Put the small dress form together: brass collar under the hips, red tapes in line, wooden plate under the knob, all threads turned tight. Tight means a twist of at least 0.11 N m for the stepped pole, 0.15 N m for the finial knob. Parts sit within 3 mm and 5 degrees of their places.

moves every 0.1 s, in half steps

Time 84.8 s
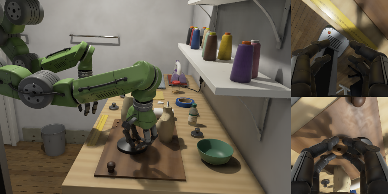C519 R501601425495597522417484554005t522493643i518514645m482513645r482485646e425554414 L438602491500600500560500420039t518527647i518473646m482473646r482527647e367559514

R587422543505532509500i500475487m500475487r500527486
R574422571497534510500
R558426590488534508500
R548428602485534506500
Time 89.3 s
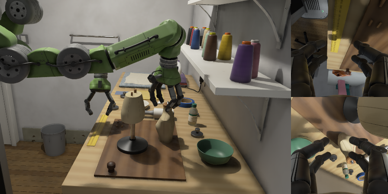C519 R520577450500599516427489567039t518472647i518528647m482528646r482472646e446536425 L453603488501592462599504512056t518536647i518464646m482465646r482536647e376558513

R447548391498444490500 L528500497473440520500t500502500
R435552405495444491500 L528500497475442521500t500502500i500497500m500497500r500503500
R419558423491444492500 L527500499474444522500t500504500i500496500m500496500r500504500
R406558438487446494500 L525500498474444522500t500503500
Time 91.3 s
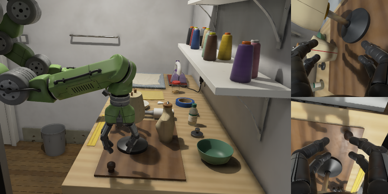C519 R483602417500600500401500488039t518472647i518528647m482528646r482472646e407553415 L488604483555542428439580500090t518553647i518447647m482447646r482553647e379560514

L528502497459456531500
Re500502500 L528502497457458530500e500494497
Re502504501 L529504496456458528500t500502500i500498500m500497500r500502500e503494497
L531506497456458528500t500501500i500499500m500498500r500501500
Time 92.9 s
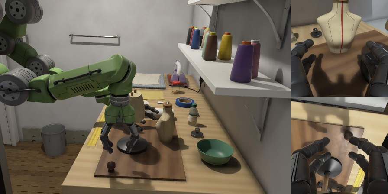C519 R483602417500600500401500488039t518472647i518528647m482528646r482472646e407553415 L507608482585528455453500412109t518563647i518438647m482438647r482562647e383560512

L526506488t500506500i500494500m500494500r500506500
L526508485i500495500
L527508483
L530508483r500501500
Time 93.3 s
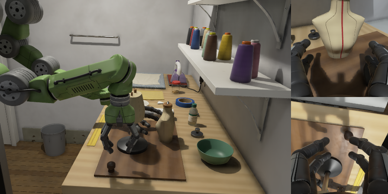C519 R483602417500600500401500488039t518472647i518528647m482528646r482472646e407553415 L513610478585527455453500412121t518569647i518431647m482432646r482568647e389561512

L537510481
L542512477
L541512479
L535510482
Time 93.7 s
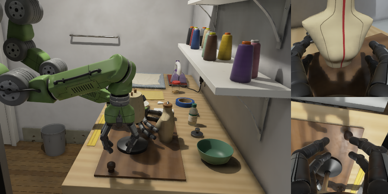C519 R483602417500600500401500488039t518472647i518528647m482528646r482472646e407553415 L522612474585527455453500412122t518569647i518431647m482431646r482568647e399563510

L517506488
L504500495
hold
Lt500496500i500503500m500503500r500498500
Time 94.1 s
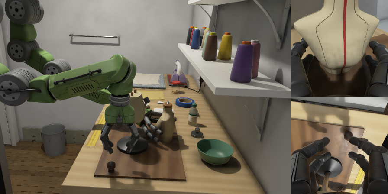C519 R483602417500600500401500488039t518472647i518528647m482528646r482472646e407553415 L525613472585528455453500412122t518569647i518431647m482431646r482568647e402563509

Lt500491500i500508500m500509500r500492500
Lt500488500i500512500m500512500r500489500
Lt500491500i500511500m500512500r500489500
Lt500494500i500511500m500512500r500489500
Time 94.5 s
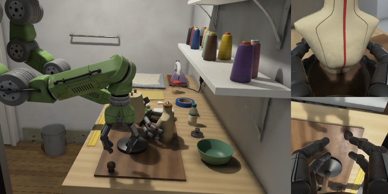C519 R483602417500600500401500488039t518472647i518528647m482528646r482472646e407553415 L525613472585528455453500412098t518557647i518443647m482443647r482558647e402563509

Lt500496500i500512500m500512500r500489500
Lt500495500i500504500m500511500r500489500
Lt500507500i500498500m500505500r500491500
R497498500 L497498500t500496501i500511501m500510500r500492500
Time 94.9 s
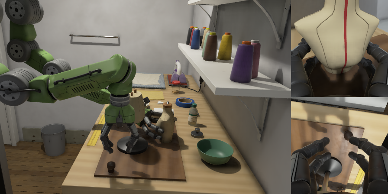C519 R483602417500600500401500488039t518472647i518528647m482528646r482472646e407553415 L525613473585528455453500412093t518556647i518447647m482453646r482548647e402563509

Lt500479500i500533497m500531496r500470496
Lt500463496i500552488m500549486r500451487
Lt500461494i500555484m500553482r500445483
Lm500553482r500446483
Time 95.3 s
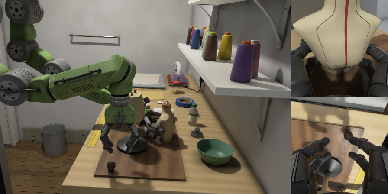C519 R483602417500600500401500488039t518472647i518528647m482528646r482472646e407553415 L525613473585528455453500412086t518553647i518451647m482455646r482547647e402563509

Li500553485
hold
hold
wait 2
L496480502500502500500
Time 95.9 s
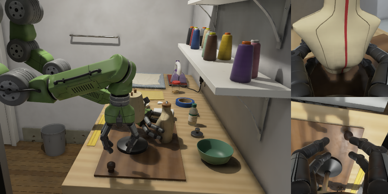C519 R483602417500600500401500488039t518472647i518528647m482528646r482472646e407553415 L525613473585528455453500412086t518553646i518451646m482455646r482546647e402563509

L492462509500506500500
L479452532501510498500
L461460553500510500500
L456472560498500499500
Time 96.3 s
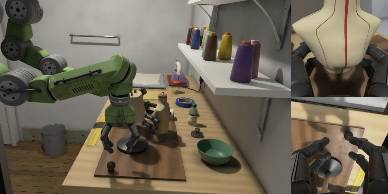C519 R483602417500600500401500488039t518472647i518528647m482528646r482472646e407553415 L521606478582528451448500414086t518553646i518451646m482455646r482546647e397559512

L461482551498490499500
L476490529500490500500
hold
hold
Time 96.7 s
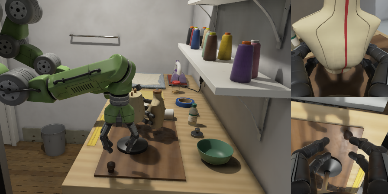C519 R482602417500600500401500488039t518472647i518528647m482528646r482472646e407553415 L515603485585528455453500412086t518553646i518451646m482455646r482546647e390558513

L501498498498500499500
hold
hold
hold
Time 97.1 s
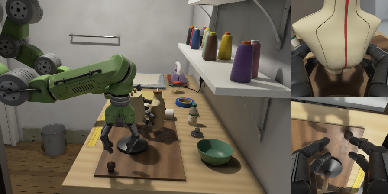C519 R483602417500600500401500488039t518472647i518528647m482528646r482472646e407553415 L516603485585528455453500412086t518553646i518451646m482455646r482546647e391558513

hold
L497498500
L497498500
hold
hold
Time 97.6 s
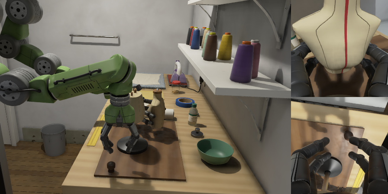C519 R483602417500600500401500488039t518472647i518528647m482528646r482472646e407553415 L516603485585528455453500412086t518553646i518451646m482455646r482546647e390558513

hold
R480510502500484500500
R464520506500470500500
R457526508500464500500
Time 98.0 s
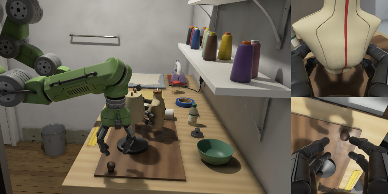C519 R479604417499600500403499477039t518472647i518528647m482528646r482472646e403554415 L516603485585528455453500412086t518553646i518451646m482455646r482546647e390558513

R460522508500466497500
R473514504500480500500
R489504501500492500500
hold
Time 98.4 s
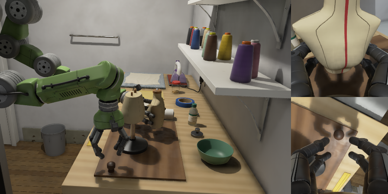C519 R474607418500600500408500462039t518472647i518528647m482528646r482472646e398556415 L516603485585527455453500412086t518553646i518451646m482455646r482546647e390558513

hold
hold
hold
R497518500
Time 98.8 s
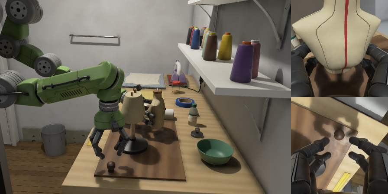C519 R474608418500600500408500462039t518472647i518528647m482528646r482472646e398556415 L516603485585528455453500412086t518553646i518451646m482455646r482546647e390558513

R497538500
R497546500
R498544499
R498526499
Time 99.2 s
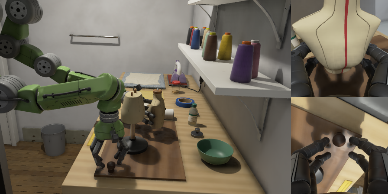C519 R474616418500600500408500462039t518472647i518528647m482528646r482472646e397559415 L516603485585528455453500412086t518553646i518451646m482455646r482546647e390558513

R497508500
hold
Rt500503500i500497500m500498500r500503500
Rt500509500i500492500m500492500r500508500
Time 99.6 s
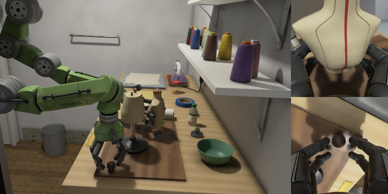C519 R474617418500600500408500462036t518474647i518526647m482527646r482474647e397560415 L516603485585527455453500412086t518553646i518451646m482455646r482546647e390558513

Rt500511500i500488500m500489500r500512500
Rt500505500i500495500m500490500r500505500
Ri500499500m500495500r500505500
Rt500506498i500491497m500494498r500507498
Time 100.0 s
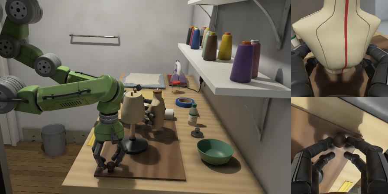C519 R474617418500600500408500462025t518480647i518521647m482517646r482482647e397560415 L516603485585528455453500412086t518553646i518451646m482455646r482546647e390558513

Rt500517493i500476490m500482491r500521491
Rt500525488i500465482m500471484r500531483
Ri500466483m500477488r500523487
Rt500522490i500468485m500484493r500516492
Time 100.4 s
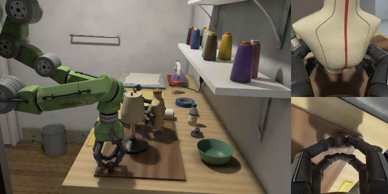C519 R474618418500600500408500462021t518483646i518519646m482506641r482495641e397560415 L516603485585527455453500412086t518553646i518451646m482455646r482546647e390558513

Rt500521491i500470486m500486493r500514493
Rt500520492i500471487m500488494r500513494
Rt500519492i500473488m500489494r500512494
R500496500t500517493i500475490m500491496r500510495
R502480501t500516494i500476491m500492497r500509496
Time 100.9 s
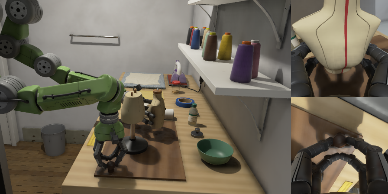C519 R474617418500600500408500462021t518482646i518519646m482506642r482495642e397560415 L516603485585527455453500412086t518553646i518451646m482455646r482546647e390558513

R510462503500498500500i500477491m500493497r500508496
R535452511503488500500t500515494r500507497
R566446518504478498500i500479492m500494497r500506497 L497498500
R588440528507470498500t500514495i500480493m500495498r500505498
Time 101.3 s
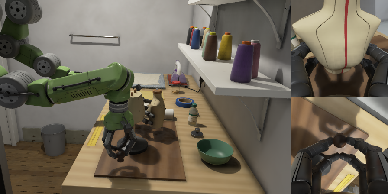C519 R484607421500600502412501452021t518482647i518520647m482506642r482494642e405556416 L515603485585527455453500412086t518553646i518451646m482455646r482546647e390558513

R596434538505464497500t500513495i500481493m500496498
R593428548504456495500r500504498
R582426557502450494500i500482493m500497498
R569424567499442494500t500512496m500497499e545470514 Le506488499
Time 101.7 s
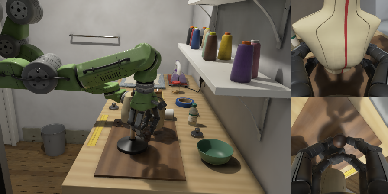C519 R504592432501600505433504426022t518482647i518520647m482507642r482494642e425545419 L516604485585528455453500412086t518553646i518451646m482455646r482546647e390558513

R556424580498436496500r500503499
R543424592497434497500r500504498
R531426598498434499500
R519430603498434499500i500483494r500503499
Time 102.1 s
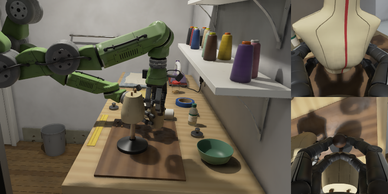C519 R513577451500600503475503403022t518482647i518520647m482507643r482494642e438533428 L516603485585528455453500412086t518553646i518451646m482455646r482546647e391557513

R509432606498436499500
R499434608498438499500t500512496i500484495m500498499r500502499e527452561
R492440607498438499500t500511496r500502499e526462563
R488450596498446499500m500499500r500501499e520466558
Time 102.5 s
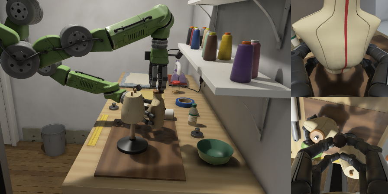C519 R513564474499600501521501402022t518482647i518520647m482507643r482494643e444521441 L516603485585527455453500412086t518553646i518451646m482455646r482546647e390557513

R488462581498456499500i500485495e513472547
R491490549498472499500t500510497r500501500
R495512522501486498500i500486495m500500499
R497516503
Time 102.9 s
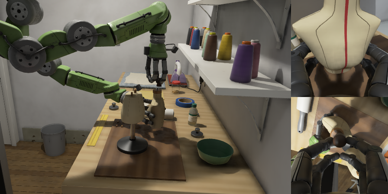C519 R512563484499600499538500407022t518482647i518520647m482508643r482493643e446518448 L516603486585527455453500412086t518553646i518451646m482455646r482546647e390557513

Rt500509497i500487496m500501500r500500499
Rr500499500
Rt500508497i500488496m500501501
hold
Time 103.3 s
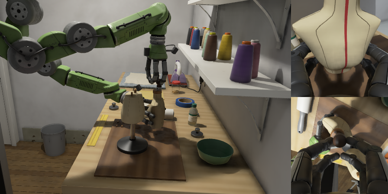C519 R512564483500600500538500407022t518482647i518520647m482509643r482493643e445519448 L516603485585527455453500412086t518553646i518451646m482455646r482546647e390557513

Rt500509497i500487496
R497498497
R495498496
hold
hold
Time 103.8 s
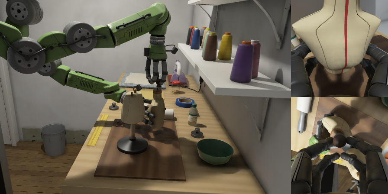C519 R512564483500600500538500407022t518482647i518520647m482509644r482493643e445519448 L516603486585527455453500412086t518553646i518451646m482455646r482546647e390557513

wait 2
R494500501
R493504502
R493508499
R496508499
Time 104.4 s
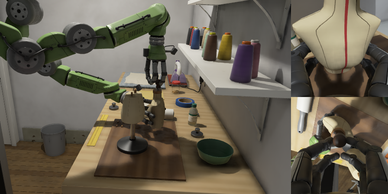C519 R511565484500600500538500407022t518482647i518520647m482509644r482493643e445520448 L516603486585527455453500412086t518553646i518451646m482455646r482546647e390557513

R496508499
R496510499
hold
hold
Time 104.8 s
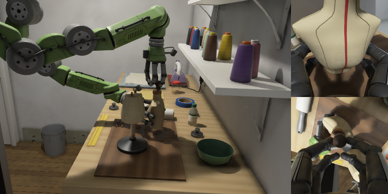C519 R511566484500600500538500407022t518482647i518520647m482509644r482493643e445521448 L515604486585528454453499412086t518553646i518451646m482455646r482546647e391557513

R497498497 L498496499500500500500
hold
L496498499
hold
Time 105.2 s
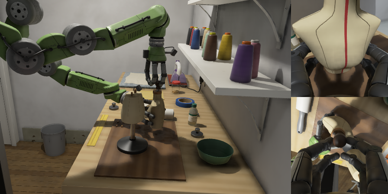C519 R511566484500600500538500407022t518482647i518520647m482509644r482493643e445521448 L515604486585528454453499412086t518553646i518451646m482455646r482546647e391557513

hold
hold
R496500499m500499500
R494500501498500499500
R494502501
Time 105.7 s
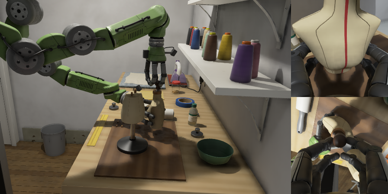C519 R511566484500600500538500407022t518482647i518520647m482509644r482493643e444521448 L515604486585528454453499412086t518553646i518451646m482455646r482546647e390557513

R496508499
R496510499
hold
hold
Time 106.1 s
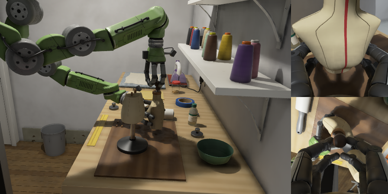C519 R511567484501600500538499407022t518482647i518520647m482509644r482493643e444522448 L515605486584528454453499412086t518553646i518451646m482455646r482546647e390557513

hold
R496502499
R496500499
R493502499
R493508499497500500500
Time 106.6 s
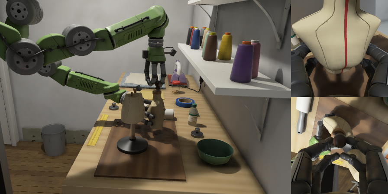C519 R511566484501600500538499407022t518482647i518520647m482509644r482493643e444522448 L515604486585528454453499412086t518553646i518451646m482455646r482546647e391557513

R494512498
R494514498
hold
hold
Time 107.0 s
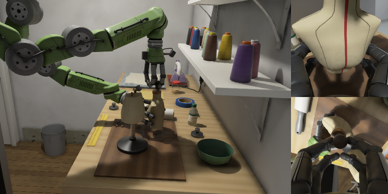C519 R510568484501600498538498407017t518485646i518517646m482509644r482493643e444523448 L516603486585527454453499412086t518553646i518451646m482455646r482546647e391557513

Rt500507498i500488497m500498500r500501500
Rt500505498i500492498m500501500r500499501
Rt500504499i500495499m500504501r500497502
R500498497t500503499i500496499m500505502r500496502
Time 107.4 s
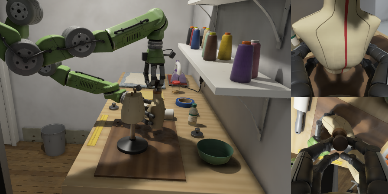C519 R510569484501600498538498407015t518485646i518517647m482509644r482492644e444523448 L515604486585528454453499412086t518553646i518451646m482455646r482546647e390557513

R501498498500504500500t500502500i500496499m500505502r500496502
R500498503501538498500i500497499r500496501 Lt500462496r500448483
R497498510501582498500m500502501
R496500515500610497500t500502499i500498499m500502500
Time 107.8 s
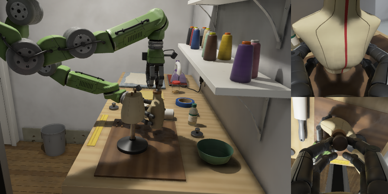C519 R511569485501600498510498400016t518485647i518517647m482514646r482487646e445524449 L515604486585528454453499412086t518553646i518451646m482455646r482546647e390557513

R499498517500616497500m500502500r500498500
R503498515503616497500t500501499
R507498514503614497500
R510500510503616497500t500502500i500495499m500498500r500502500
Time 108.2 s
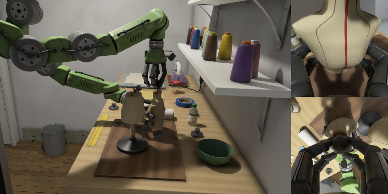C519 R512569489501600498432499427017t518484646i518517647m482516646r482486646e447528452 L515604486585528455453499412086t518553646i518451646m482455646r482546647e390557513

R511498509501616498500t500505498i500492497m500495498r500505498
R512498505501616498500t500507498i500490497m500493498r500507498
R513498500500614497500t500505498i500493498m500497499r500503499
R515498494501616496500t500503499i500495499m500501501r500500501
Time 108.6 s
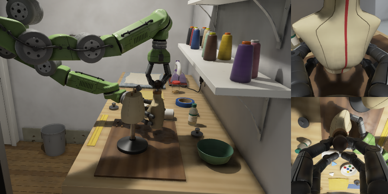C519 R515569491501600498400500492015t518485646i518517647m482511644r482491644e451528454 L515604486585528455453499412086t518553646i518451646m482455646r482546647e390557513

R515496491503616497500t500502499m500503501r500497501
R512498489503616497500i500496498m500503501r500497501
R510498485501616498500t500502500i500497499m500503501r500497501
R507498482501616498500t500502500
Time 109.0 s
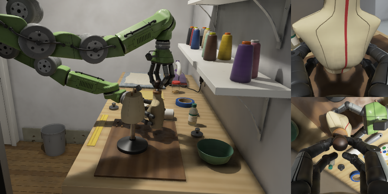C519 R519569489501600498436502576016t518485647i518517647m482513645r482488645e453529454 L515604486585528454453499412086t518553646i518451646m482455646r482546647e390557513

R505496481503616497500r500498501
R499498479503618497500m500501500
R495498478501616498500t500501499i500498499m500501500
R491498480500616500500r500499500
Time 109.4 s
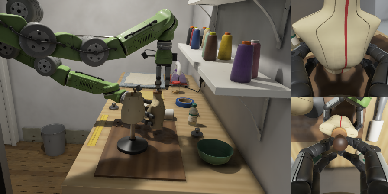C519 R520569485501600499515501599017t518485647i518517647m482515646r482486646e454531452 L515604486585528454453499412086t518553646i518451646m482455646r482546647e390557513

R490496481501616498500m500501500
R486498483501616498500i500497499
R481498485501616498500t500504499i500494498m500497499r500503499
R479498488501616498500t500505498i500492497m500495498r500505498
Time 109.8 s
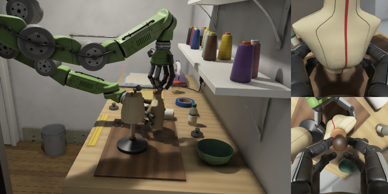C519 R518569482501600499584500553016t518484646i518517647m482515646r482486646e453534450 L515604486585528454453499412086t518553646i518451646m482455646r482546647e390557513

R479498491501614498500i500493498
R482498493500586500500t500502499i500497499m500500501r500499500
R487498497500550500500t500499500i500501500m500504501r500496501
Rt500498500i500502500m500505501r500495501
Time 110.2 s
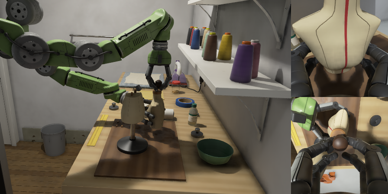C519 R515569481501600498600499494017t518484646i518517646m482513645r482488645e450534449 L515604485585528454453499412086t518553646i518451646m482455646r482546647e390557513

R498498499500496500500t500497500i500502500m500505500r500495501
R504496498499454502500t500497500i500503500m500504500r500496501
R511492499499412502500t500495500i500505500m500506500r500494500
R513488503500390500500t500493500i500507500m500508501r500491500
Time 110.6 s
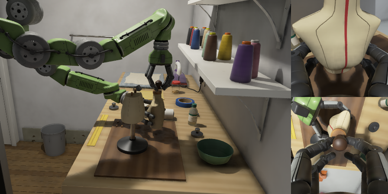C519 R516569482500600498597500524024t518480646i518521647m482519645r482483646e451532449 L515604486585528454453499412086t518553646i518451646m482455646r482546647e390557513

R512490507500384500500i500505500
R510492510499382502500t500496500r500495501
R505496512499384502500r500497501
R503498515499384502500m500501500
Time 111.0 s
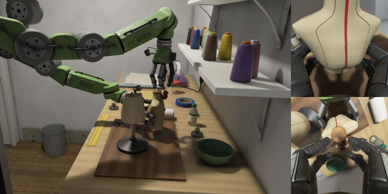C519 R519568484501600498546501589035t518474646i518526647m482525646r482475647e453526451 L515604486585528454453499412086t518553646i518451646m482455646r482546647e390557513

R500498516499384502500
R497496516500384503500
R493498515500384503500
R489498514500384500500
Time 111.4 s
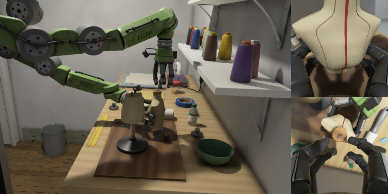C519 R520568487500600498473502596036t518474646i518526647m482525646r482474647e453521452 L515604486585528454453499412086t518553646i518451646m482455646r482546647e390557513

R485500511500386500500
R482498509499384502500
R481498505499384502500
R479498503499384502500
